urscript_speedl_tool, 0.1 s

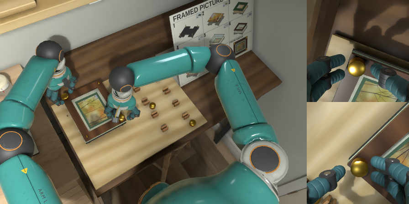R -26 855 409, 0 100 0, -99 0 16, 34, tips 0 -26 145, 12 25 147, -12 25 147. L -235 854 483, -1 100 0, 62 1 78, 34, tips 0 26 145, 12 -25 147, -12 -26 147. Base. Camera 1728, 9 87 48, 100 -10 0

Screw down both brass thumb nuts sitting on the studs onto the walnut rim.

speedl(in_tool([-0.004, 0.002, 0.002, -0.01, -0.02, -2.23]), a=5) # right
rq_move(185) # right
set_thumb([0.000, 0.000, 0.000]) # right
set_index([0.000, 0.000, 0.000]) # right
set_middle([0.000, 0.000, 0.000]) # right
speedl(in_tool([0.007, -0.011, -0.004, 0.07, 0.07, -2.19]), a=5) # left
rq_move(185) # left
set_thumb([0.000, 0.000, 0.000]) # left
set_index([0.000, 0.000, 0.000]) # left
set_middle([0.000, 0.000, 0.000]) # left
set_base([0.000, 0.000, 0.00])
